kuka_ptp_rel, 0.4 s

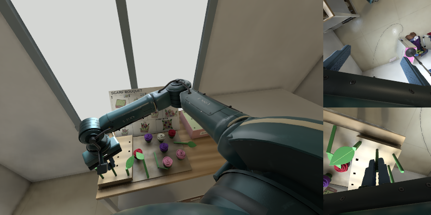R joints 84 18 -99 100 -98 80 -102, 404 -14 131, 0 0 -100, -9 100 0, 7. L joints 121 87 -89 133 115 -112 79, 269 337 359, 0 -1 -100, -48 88 -1, 110. Torso joints 414. Base. Head -36 37. Camera 100 -50 596, 65 -46 -60, -58 -81 0

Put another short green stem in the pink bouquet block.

R: PTP_REL {A1 8.50, A2 5.43, A3 5.39, A4 5.87, A5 8.89, A6 6.20, A7 3.39}
R: GRIP(0.0)
L: PTP_REL {A1 0.08, A2 -0.21, A3 0.09, A4 -0.12, A5 0.17, A6 -0.11, A7 0.15}
SET_torso({t1 -1.0})
